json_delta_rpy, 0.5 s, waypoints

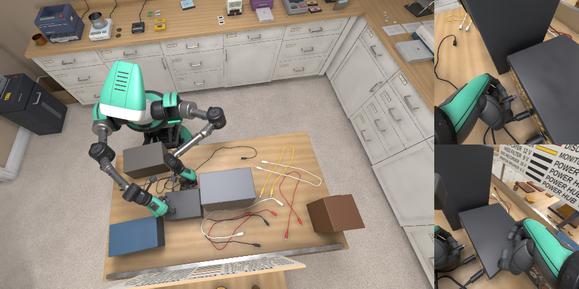R 663 177 104, -19 29 -94, 82 57 1, 13, tips 18 27 104, 18 65 106, 6 44 71, -10 41 63, -21 40 57. L 565 251 31, 40 -27 -87, -3 -96 29, 1, tips 18 -35 106, 18 -57 108, 7 -45 62, -10 -43 56, -22 -42 51. Base. Camera 835 443 1110, -43 0 -90, 11 99 -5

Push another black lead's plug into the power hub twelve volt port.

{"right": {"position": {"x": 2.4, "y": 2.0, "z": -12.4}, "rotation": {"roll": -0.3, "pitch": 0.2, "yaw": 0.0}, "grip": 0.17, "thumb": {"thumb_x": -0.9, "thumb_y": -1.7, "thumb_z": 2.1}, "index": {"index_x": -0.5, "index_y": 3.4, "index_z": 2.1}, "middle": {"middle_x": 0.0, "middle_y": 0.0, "middle_z": 0.8}, "ring": {"ring_x": 0.0, "ring_y": -0.5, "ring_z": 1.0}, "little": {"little_x": 0.4, "little_y": 0.1, "little_z": 0.1}}, "left": {"position": {"x": 12.6, "y": 1.7, "z": -0.5}, "rotation": {"roll": -0.2, "pitch": 1.0, "yaw": -0.8}, "grip": 0.00, "thumb": {"thumb_x": 3.9, "thumb_y": -22.1, "thumb_z": -14.9}, "index": {"index_x": 6.1, "index_y": 22.8, "index_z": -19.4}, "middle": {"middle_x": 0.0, "middle_y": 0.0, "middle_z": -0.1}, "ring": {"ring_x": -0.1, "ring_y": -0.2, "ring_z": -0.1}, "little": {"little_x": 0.5, "little_y": 0.4, "little_z": 0.3}}}
